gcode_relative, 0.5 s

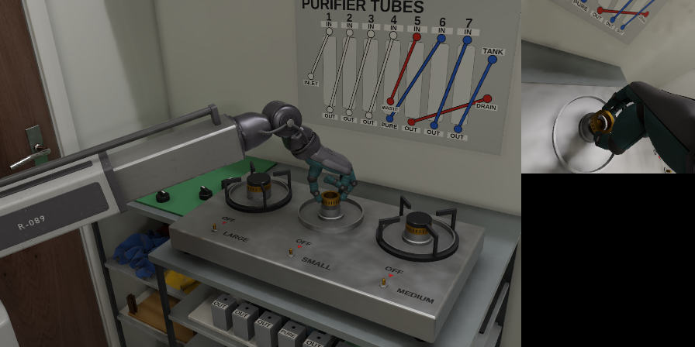R 716 -452 133, 0 0 -100, 71 -71 0, 37, tips 16 18 122, 24 70 123, 6 69 123, -8 28 64, -17 31 56. Base. Camera -216 -939 706, 73 53 -44, 56 -82 -7

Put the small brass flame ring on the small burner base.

G91 G1 X0.1 Y0.0 Z-9.1 A0.0 B0.0 C0.0 S21.8
M100 (thumb) -2.1 0.7 -0.6
